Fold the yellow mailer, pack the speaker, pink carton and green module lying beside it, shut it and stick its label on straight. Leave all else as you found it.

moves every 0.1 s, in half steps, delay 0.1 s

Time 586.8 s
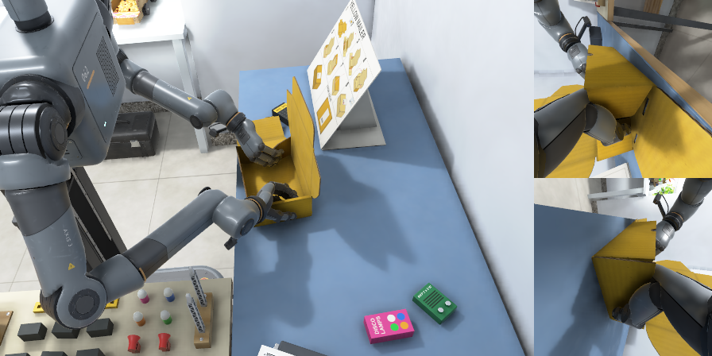C547 R499723432576563514481500598014t518530624i525559623m506561623r486559621e404672347 L489726484574566513483500599000t518460623i524445624m506449624r487453620e373669534

hold
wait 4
R496508503503496499500t500515496i500499500m500499500e498498495 L499510502500498504500t504472487i499518492m500507496
R497496501501496507500t501522493i500495498m500497499 L499504502499496506500t504475488i499517492
R502492492502500501500t502524492i499493498m500496499 L506502492500500504500t503477490i499516493m500506497
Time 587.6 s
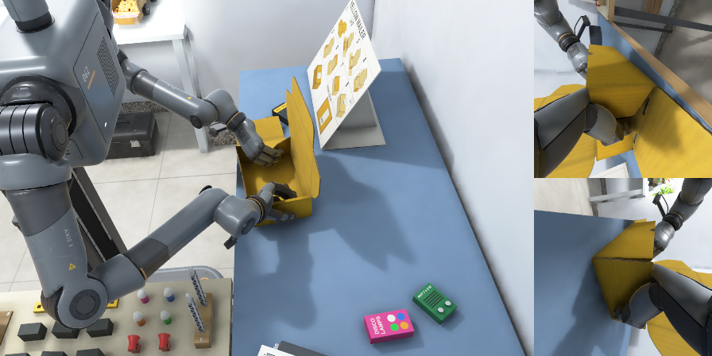C547 R499724432572568514481500598009t517533623i524558623m506559623r486559621e405672346 L489726485572568514481500598000t518460623i524445625m506449624r487453620e372669534

R498492481503506495500t502522492i500494498m500496499r500499500 L512502481499508502500t503478490i499515493r500506496
R494496472503510495500i499493498r500498500 L515504474500512500500t502479491m500505497r500505497
R496498469502510496500t502520493m500496499 L518504473500512500500r500504497
R499500466502510496500t502520492i499492497r500497499 L521506472500512500500t502481492
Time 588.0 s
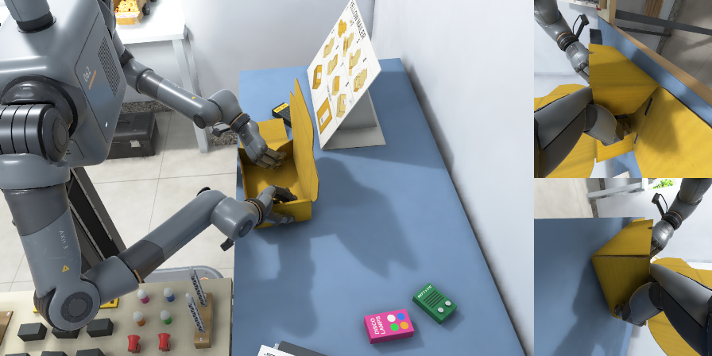C547 R499723427573567509487500599005t517536623i524557623m506558623r486559621e401672346 L491726481572568510487500599000t518460622i524444625m506449624r487454619e377670535

R499500466502510496500t502521492r500496499 L522506475500512500500i499515494
R499500479 L512506486499508502500t502482493r500504498
R499500493 L504506497
hold
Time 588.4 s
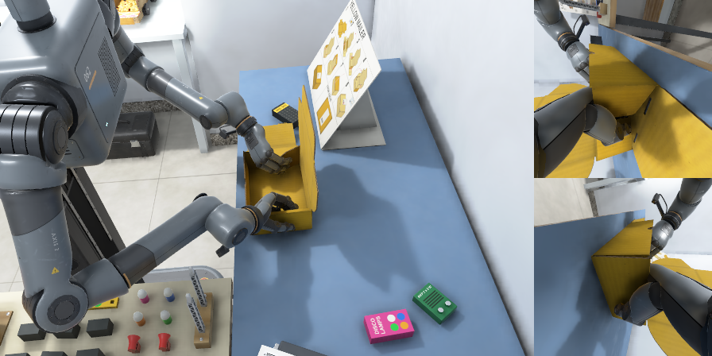C547 R499723421574567505493500600005t517537623i524557623m506558623r486558621e396672345 L494726476573568504494500600000t518460622i524444625m506449624r487453619e384669537

Rm500495498
Rt501516495i499494498m500497499r500497499 L501506503
R502498505503496499500t500505498i500498499m500499499r500499500
R502496510503494499500t500499500i500501500m500501500r500501500
R500496509m500502500r500502500
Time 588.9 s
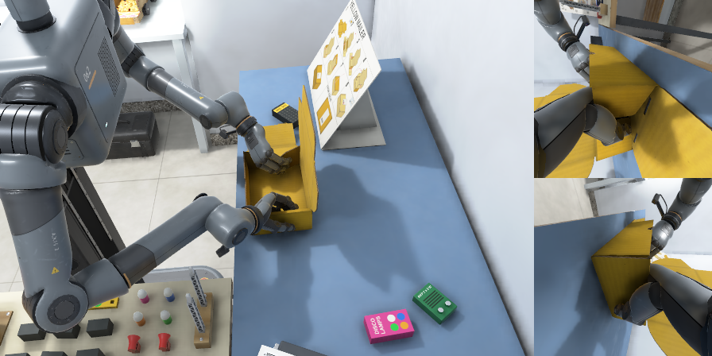C547 R499722421574567505493500600006t517536623i524557623m506558624r486558621e396671345 L494726476573568504494500600000t518460623i524444625m506449624r487453619e385669538

Rt500500499i500503500m500503500r500503500
R498500504t500500499i500503500m500503500r500503500
R498496504
R496464504500504509500t499494499i501509501m500508500r499510500
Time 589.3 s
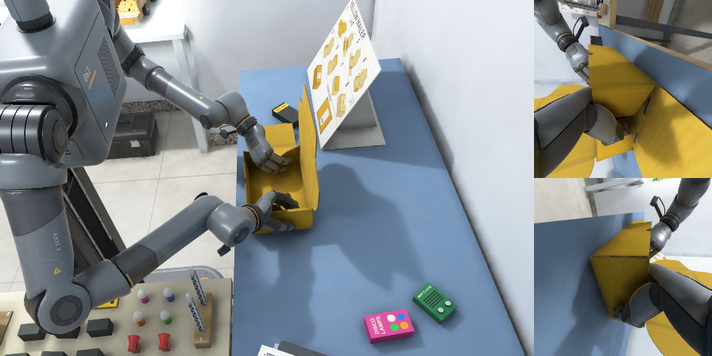C547 R499722422574567507491499600014t518530623i525560623m506561623r486561621e397671344 L494726476573569504494500600000t518460623i524444625m506449624r487453619e385669538

R492432507499510520500t499487500i501515502m500513501e494508513
R491428509498510526500t499480499i502519501m500517501r499513500e509510513
R496436509498510530500t500486500i501512501r499511500
R499448511499508533500t500494500r499509500
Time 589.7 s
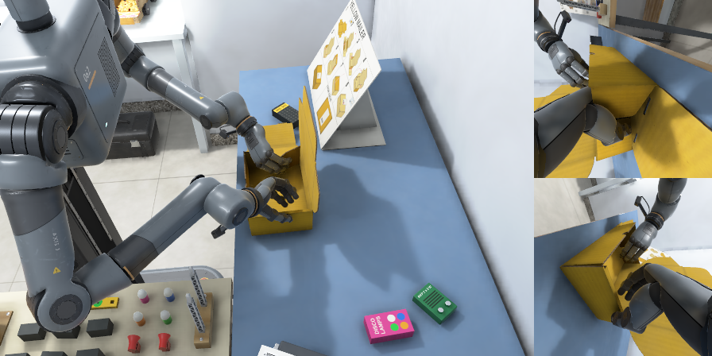C547 R497711424566575503496499600039t517518623i526574625m506574624r485571621e398672346 L494726476573569504494500600000t518460623i524444625m506449624r487453619e385669538

R500460513500506536500t500501500
R499470520500506536500
R499480524501506534500t500501500
R499490529504508533500 Lt501482493i499514494m500505498
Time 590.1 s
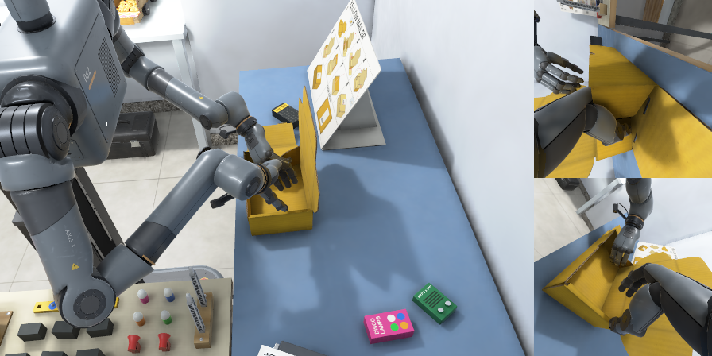C547 R496701428542591500502499600051t517513623i527580625m506580624r484580621e412673349 L494726476573569505494500600000t518460623i524444625m506449624r487453619e385669538

R499496533504512533500
R500504536504516531500
R500510536503516530500
R500520536503514526500
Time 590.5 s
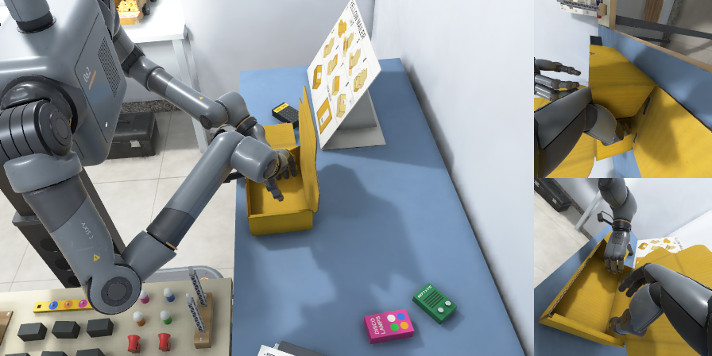C547 R494701435518598499513498599051t517513623i527580625m506580624r484580621e420674357 L494726476573569504494500600000t518461623i524444625m506449625r487453619e384669538

R500532536504512522500
R500548531503510517500
R500562527501506512500e496510530
R500574518e488510523
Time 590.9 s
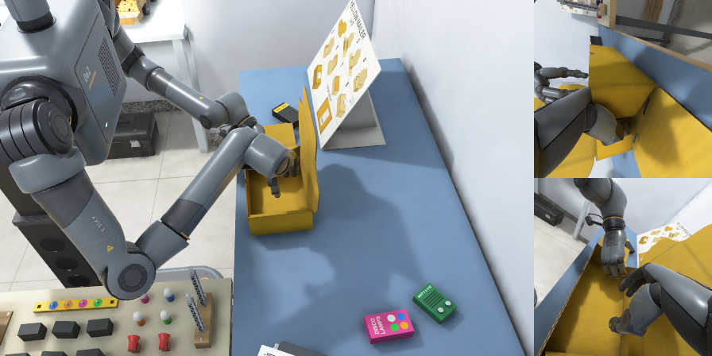C547 R494710442502600500521500598051t517513623i527580625m506580624r484580621e422676364 L494726476573569504494500600000t518461623i524444625m506449625r487453619e384669538

R500578509
R501560503
R502536501
R500524500
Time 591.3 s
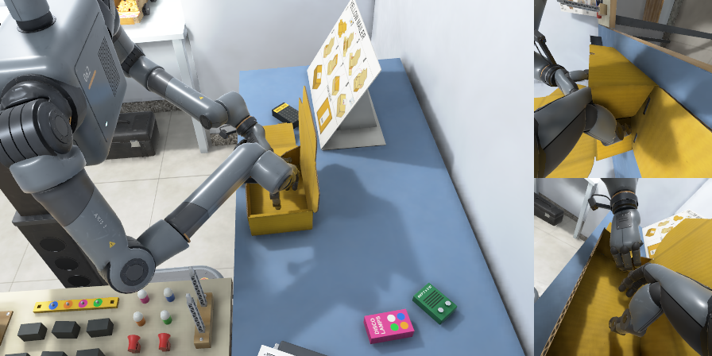C547 R494723444501600500522500598051t517513623i527580625m506580624r484580621e421677366 L494726476573569504494500600000t518461623i524444625m506449625r487453619e385669538

R500520500
R500514500
hold
Rt500501501
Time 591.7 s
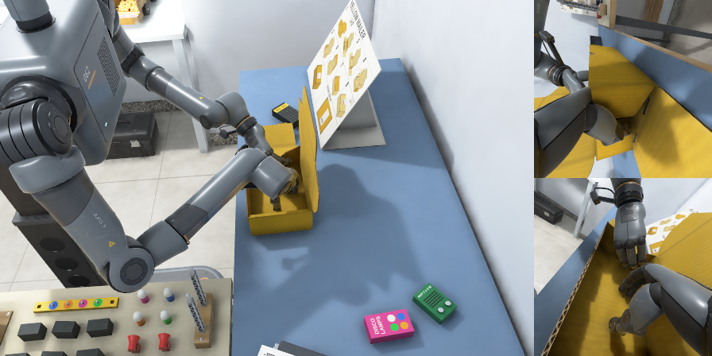C547 R493727445501600500522499598051t517513623i526579625m506580624r484580621e420677367 L494726476573568505494500600000t518461623i524444625m506449625r487453619e385669538

hold
Ri500501500 Lt501486495i499511496m500504498r500503498
Rt500501500 Lt500495499i500504499m500501500r500501499
Rt500502500 Lt500501500i500499500m500499500r500499500
Lt500501500m500499500r500499500
Ri500501500 Lt500502500i500498500m500498500r500498500
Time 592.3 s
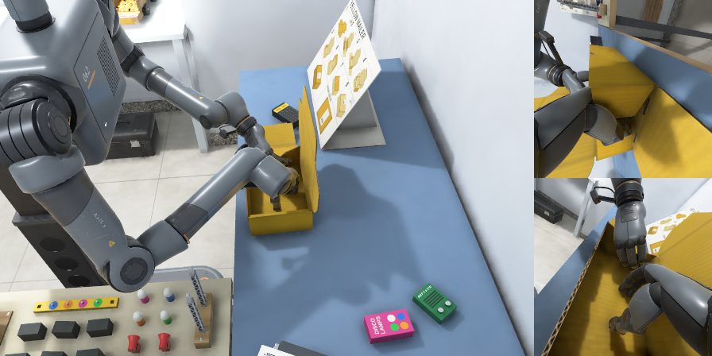C547 R493726445501600500522500598050t517513624i527579625m506580624r484580621e420677367 L494726476573568504494500600001t518463623i524443625m506448625r487451620e385669538

Lt500502500i500497500m500497500r500498500
Lt500505500i501493500m500493500r499492500
Lt499513500i501486500m500488499r499487501
Lt499515500i501485500m500487500
Ri500502500 Lt499513499i501486500r499490501
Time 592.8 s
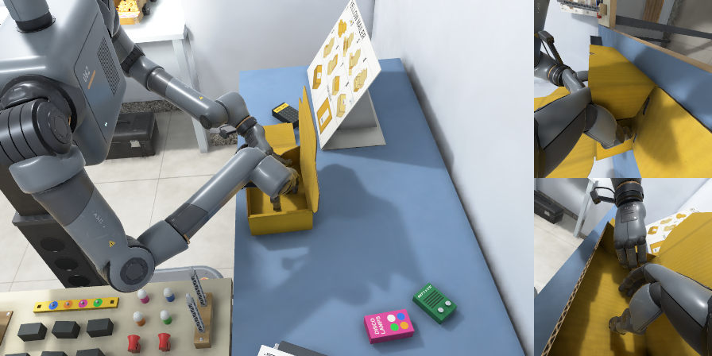C547 R493726445501600500522500598050t517513624i527580625m506580624r484580621e420677367 L494726476573568504494500600018t518472623i525436624m506438624r486441620e385669538

Lt499503500i501490500m500496500r499493501
Rt501502500 Lt500498501
Lt500495501i500499501r500497500
Ri500501500 Lt500498500i500501501
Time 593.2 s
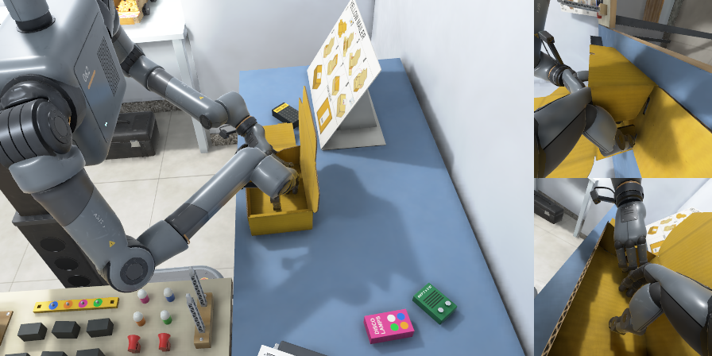C547 R493727444501600500522500598051t517513624i527580625m506580624r484580621e420677367 L494726476573568504494500600032t517478624i526428623m506432624r486433621e385669538

Rt501503500 Li500502501
Li500503501
Lt500496499i500499500r500503500
Lt501487497i500503499m500503499
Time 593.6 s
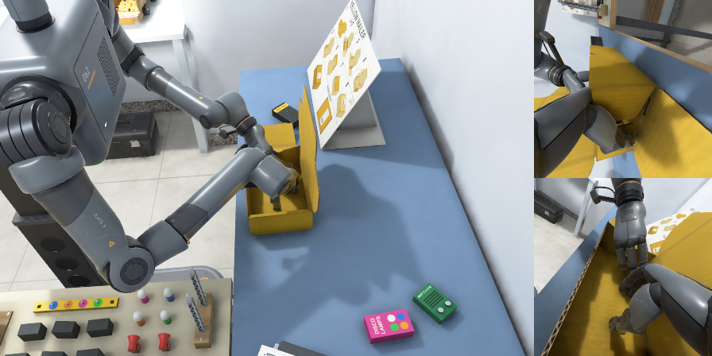C547 R493727444501600500522500598050t517513624i527581625m506580624r484580621e420677367 L494726476573568504494501600030t517477624i526430624m506432624r486432621e385669538

Lt502480495i499508498m500505498
Lt502480494i499510498m500506498
Lt501488496r500501500
Lt500498500i500502500m500502500r500503500
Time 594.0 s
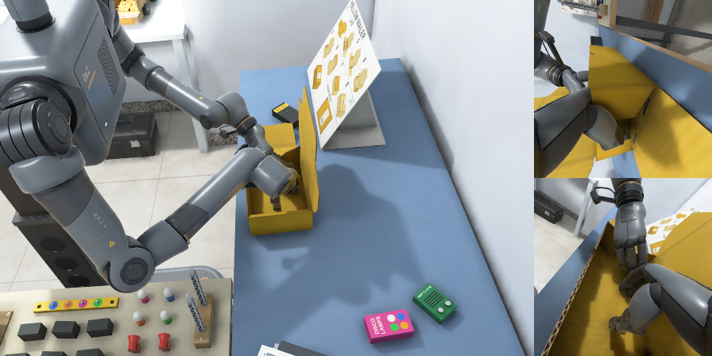C547 R494727444501600500522500598051t517513624i527581625m506580624r484580621e420677367 L494726476573569504494500600004t518458619i525437623m506437622r486435621e385669538

Ri500500501 L499496502t499503502i500499501m500500501
L485466504500500504500t500501500i500499500m500499500r500499500
L471434504500500509500r500497500e471484517
Rt500503500 L464430509501498516500t500500499i500499500m500498500r500496500
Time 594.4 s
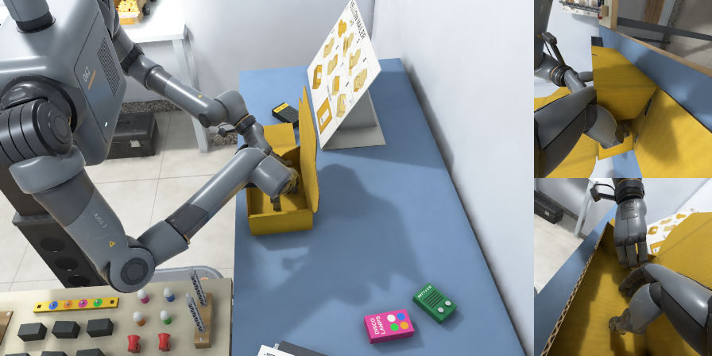C547 R494726444501600500521500598050t517513624i527580625m506580624r484580621e420677367 L492721477571570504494500600005t518459619i525437623m506438623r486436621e382667540

L470436514499498524500t500501500i500498500m500497500r500497500
Ri500500499 L479446519496498530500t500502500i500497500m500496500r500497500
L487454522495496533500t499514503i501491501m500491501r499491500
L492460525492494534500t499523504i501484501m500485501r499488500
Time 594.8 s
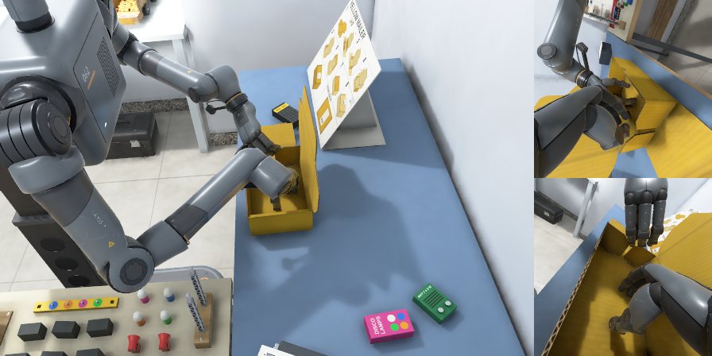C547 R494726444501600500522500598050t517513624i527580625m506580624r484580621e420677367 L485708480557582504492501600010t518460619i525434623m506434623r485431621e383660548

L496466525488492532500t499525504i502484502m500485502r499487500
L504472524485490530500t500518502i501490501m500489501r499491500
L510476525482486527500
L513480527480484526500t500505500
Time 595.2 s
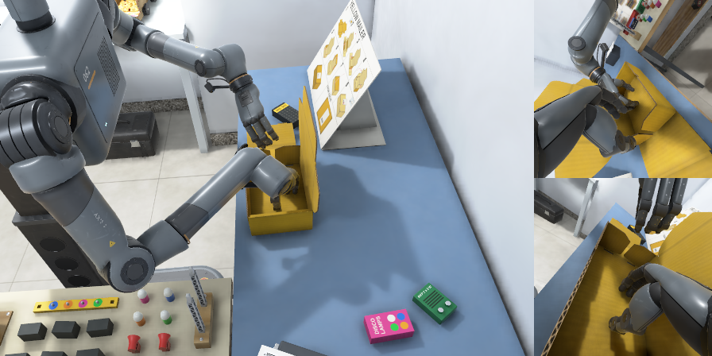C547 R494727444501600499522500598050t517513624i527580624m506580624r484580621e420677367 L484701485537593498484508598053t517487624i527417625m506417625r484417621e388655553

L513484527480484526500
Ri500500501 L514484525479484523500
L512486529479486523500
L511496537480488521500
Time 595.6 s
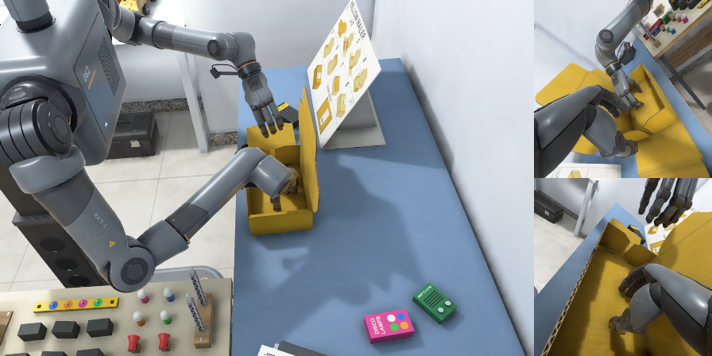C547 R494726444501600500522500598050t517513624i527580625m506580624r484580621e420677367 L485697490520597486469519593057t517490624i527417625m506416624r484416621e390654554

L509508549481492515500
L506522564480498508500e488510492
Ri500501500 L506534577479504501500
L504546585479508496500
